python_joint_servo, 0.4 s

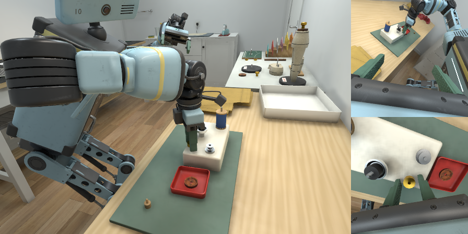R joints -12 116 42 117 103 -76 -144, 453 -357 74, 1 0 -100, 13 -99 0, 38. L joints 105 48 -43 111 -53 71 -14, 446 102 281, -11 -89 -44, -96 -2 29, 110. Torso joints 315. Camera 397 -863 420, 2 89 -45, 100 -6 -6
right.servo_j([-0.213, 2.025, 0.727, 2.038, 1.800, -1.321, -2.516])
right.gripper.move(0.038)
left.servo_j([1.838, 0.839, -0.758, 1.942, -0.929, 1.246, -0.244])
left.gripper.move(0.110)
torso.move(0.315)

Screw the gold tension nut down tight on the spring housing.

right.servo_j([-0.213, 2.025, 0.727, 2.038, 1.799, -1.319, -2.515])
right.gripper.move(0.003)
